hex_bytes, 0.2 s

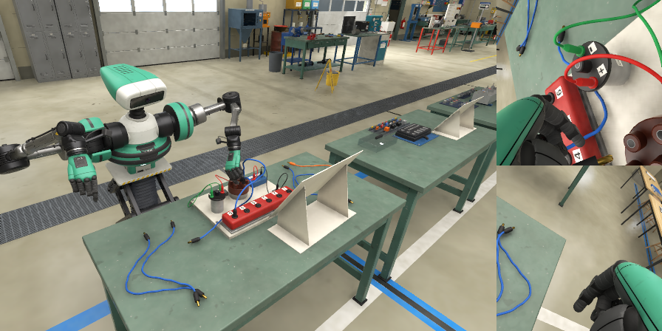R -482 597 851, 1 100 0, 52 -1 -85, 16, tips 15 25 124, 16 68 125, 6 44 74, -10 40 66, -21 39 60. L -12 762 1252, 50 87 3, 46 -29 84, 15, tips 16 -26 124, 15 -68 126, 7 -43 74, -10 -40 66, -22 -39 59. Base. Camera 917, 2 48 88, 100 -4 0

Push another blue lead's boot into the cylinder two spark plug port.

800800800800800800D7A8008008008008008008008008008008008008008008007DA80E7FA7F692F82BD80800800800800800800800800800800800800800800800800800800
